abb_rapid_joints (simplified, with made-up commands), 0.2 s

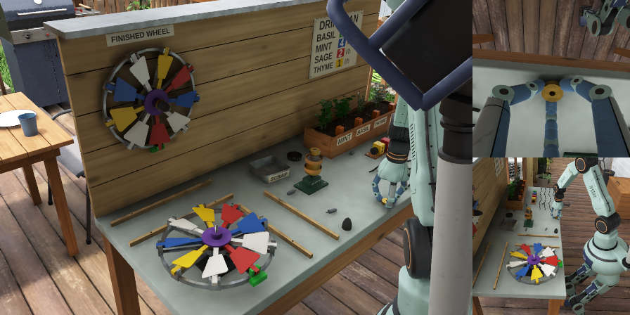R joints 67 25 115 15 37 -129, 149 -406 865, -1 0 -100, 64 77 0, 26, tips 0 -19 146, 19 11 145, -18 11 146. Torso joints 219. Base. Camera -53 729 1607, 49 -72 -49, -82 -57 0
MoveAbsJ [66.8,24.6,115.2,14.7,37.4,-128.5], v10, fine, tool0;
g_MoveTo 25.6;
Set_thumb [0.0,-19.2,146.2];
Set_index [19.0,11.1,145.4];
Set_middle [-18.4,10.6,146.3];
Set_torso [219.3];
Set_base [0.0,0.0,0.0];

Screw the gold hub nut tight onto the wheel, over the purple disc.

g_MoveTo 10.7;
Set_thumb [0.0,-10.2,142.3];
Set_index [8.3,4.1,140.7];
Set_middle [-6.2,3.8,140.3];
Set_base [0.1,-0.2,0.0];
